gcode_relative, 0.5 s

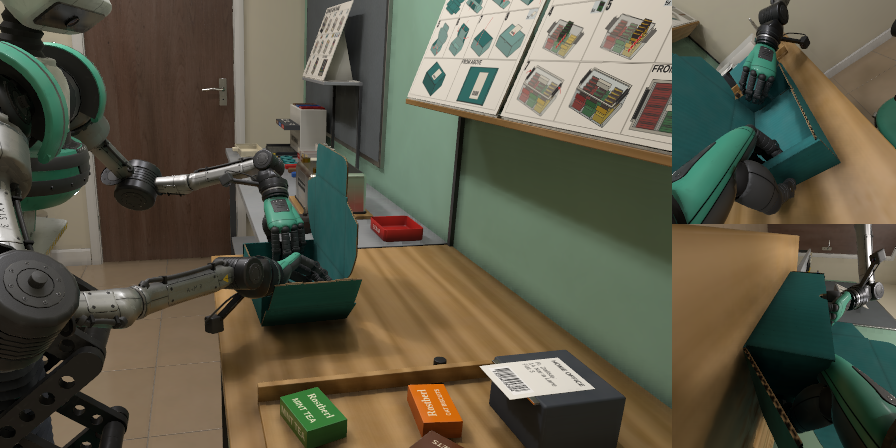R 524 -109 32, 83 5 -56, 1 99 10, 0, tips 12 41 122, 18 52 125, 4 53 125, -13 55 121, -30 50 109. L 480 118 32, 1 -4 -100, -14 99 -4, 7, tips 15 -35 123, 20 -55 124, 5 -58 124, -13 -59 121, -28 -60 109. Base. Camera 312 -1041 459, 24 93 -28, 97 -24 3

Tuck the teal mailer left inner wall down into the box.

T2 G91 G1 X0.4 Y1.8 Z2.8 A-11.2 B-0.3 C0.0 S0.1
T2 M100 (thumb) 0.9 -5.9 -2.1
T2 M100 (index) 0.5 4.6 -1.4
T2 M100 (middle) 0.0 3.8 -0.9
T2 M100 (ring) 0.8 2.8 -0.4
T2 M100 (little) 0.8 1.8 -0.9
